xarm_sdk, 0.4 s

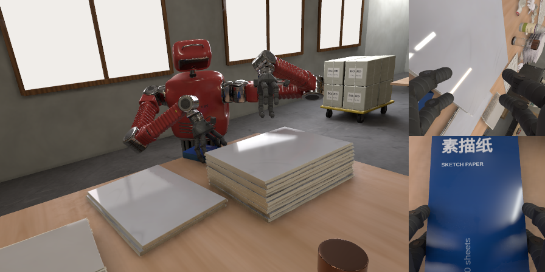R 485 157 23, 22 43 -88, 90 -44 0, 109, tips 18 -63 147, 18 62 147, -18 62 146, -18 -64 146. L 534 382 218, 77 6 -64, 62 17 76, 60, tips 18 38 146, 18 -38 147, -18 -38 147, -18 38 147. Camera 1534 369 455, -92 -22 -31, -20 98 -9
right.set_servo_cartesian([484.9, 157.4, 22.8, 179.8, -28.8, 63.7])
right.set_gripper_position(737)
right.move_thumb(18.2, -63.4, 147.5)
right.move_index(18.4, 62.0, 146.8)
right.move_middle(-18.4, 62.0, 146.5)
right.move_ring(-18.4, -63.6, 146.2)
left.set_servo_cartesian([534.1, 382.0, 217.9, 129.8, 5.3, 98.8])
left.set_gripper_position(405)
left.move_thumb(18.4, 37.8, 146.4)
left.move_index(18.4, -38.2, 146.9)
left.move_middle(-18.4, -38.1, 146.8)
left.move_ring(-18.4, 37.9, 146.6)

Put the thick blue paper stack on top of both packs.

right.set_servo_cartesian([484.8, 157.9, 52.1, 179.8, -28.9, 63.7])
right.set_gripper_position(635)
right.move_thumb(18.2, -31.1, 148.0)
right.move_index(18.4, 10.4, 142.4)
right.move_middle(-18.4, 11.5, 142.7)
right.move_ring(-18.4, -11.6, 143.2)
left.set_servo_cartesian([534.3, 382.1, 217.8, 129.8, 5.3, 98.8])
left.set_gripper_position(404)
left.move_thumb(18.4, 37.1, 146.6)
left.move_index(18.4, -38.6, 146.9)
left.move_middle(-18.4, -38.8, 146.5)
left.move_ring(-18.4, 37.4, 146.8)
